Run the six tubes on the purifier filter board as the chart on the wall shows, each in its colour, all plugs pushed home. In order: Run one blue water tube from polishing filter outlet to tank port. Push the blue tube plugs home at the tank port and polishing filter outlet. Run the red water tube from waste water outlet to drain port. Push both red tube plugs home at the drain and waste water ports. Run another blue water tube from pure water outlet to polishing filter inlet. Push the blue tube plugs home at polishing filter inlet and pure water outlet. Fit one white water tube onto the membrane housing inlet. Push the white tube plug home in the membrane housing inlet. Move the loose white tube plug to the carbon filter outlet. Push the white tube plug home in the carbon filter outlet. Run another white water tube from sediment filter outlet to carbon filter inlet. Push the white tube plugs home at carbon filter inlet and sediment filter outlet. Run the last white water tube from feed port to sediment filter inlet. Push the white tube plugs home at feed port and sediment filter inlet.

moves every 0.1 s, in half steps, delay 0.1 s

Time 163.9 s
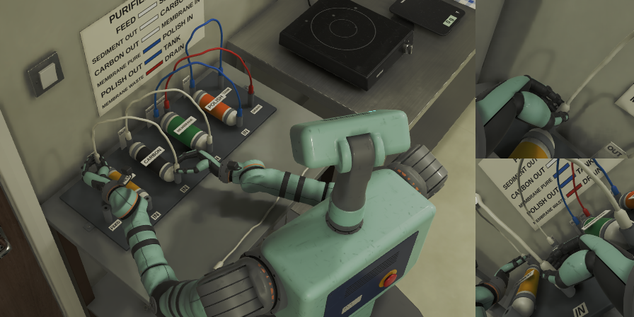C551 R464825506406508466466500594009t514529604i520550605m504552606e582820475 L409824512494520598600499506008t515472604i521451606m503451605e465814405

hold
Lt499474488
hold
Rt501521491i497485493m500492496 Lt499478491i496517493m501508496
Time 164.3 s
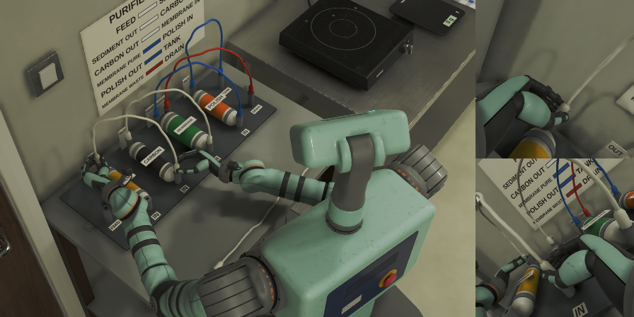C551 R464825506406508466466500594009t514529604i520550605m504552606e582820475 L409825512494520598600499506008t515472604i521451606m503451605e465814405

R500502500t500509497i498494498m500496499 L500500500t500490497i498507498m500503499
R500500500500500497500t500499500i500501500m500501500 L500498500t501500500i501500500m499500500
R499494498505498486500t500499500i501501500 L500492500490508503500t500501500i501499500m500499500
R499488498511496475500t500499500i501501500m500502500 L498486501476516505500t500502500i501498500m500498500
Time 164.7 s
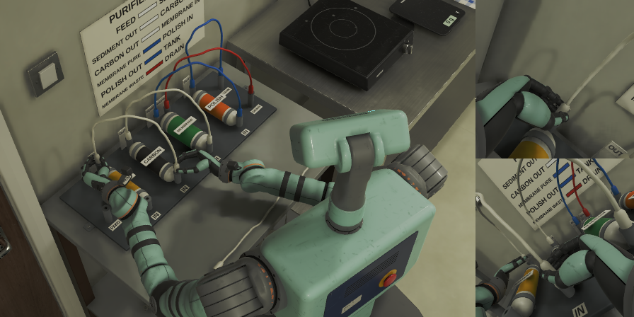C551 R464825507407510466466500594012t514528604i520552605m504553606e582820475 L409824512495522598600500505011t515474605i521450607m503450605e463813403

R499482498516496464500t500498500i501502500m500502500 L500480503466524507500t500502500m500498500
R499478498517496456500t500496500i500504500m500504500e488482531 L501478502460530509500t500504500i500495500m500496500e396424479
R500478497520496453500t499492500i499507500m500505500 L500480500455532510500t499507500i499491499m500492500
R499478498522494452500t499494500i498505500 L498480501453532510500t499505500i498493499
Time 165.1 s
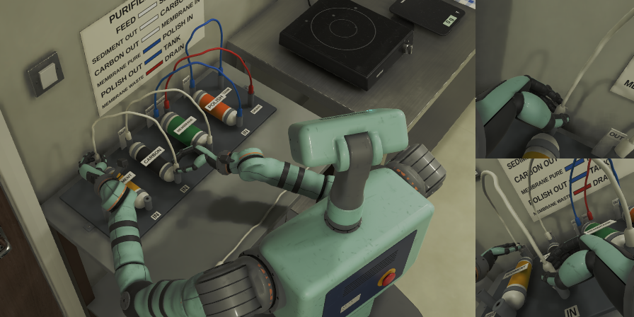C551 R464823507413536466463500593016t514525604i521554605m504555606e581818479 L409822513508543590599504489016t515476605i521447607m503447605e448804399

R499480498519494452500e463464544 L498478504453532510500t499502500i497496499m501496500
R498480497519496452500t499503500i498498500m500497500e460452554 L498478504455532510500t499496500i498504500m501502500
R499482498518496457500t500505499m500498499e458452548 L498480501460528509500t499492499i498505499m500502500
R500484500516496464500t501513497i499492498m500495498 L500480500466524507500t499497500i499502500m500501500
